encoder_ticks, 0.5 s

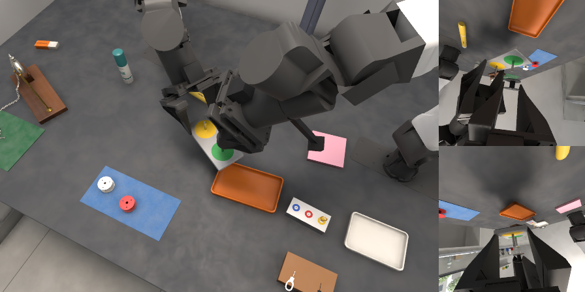R joints 42 -26 136 28 73 -18, 245 -82 906, 27 64 -72, -92 39 0, 55. L joints 48 -9 115 29 71 -17, 276 -3 960, 21 -71 -67, 96 30 -1, 29. Camera 502 131 1385, -42 -28 -86, -54 84 -1
2531,1754,3595,2372,2881,1840,55,2595,1942,3353,2381,2860,1858,29

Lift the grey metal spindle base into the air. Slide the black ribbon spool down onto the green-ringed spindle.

2531,1754,3595,2372,2881,1840,45,2602,1955,3351,2374,2864,1869,28
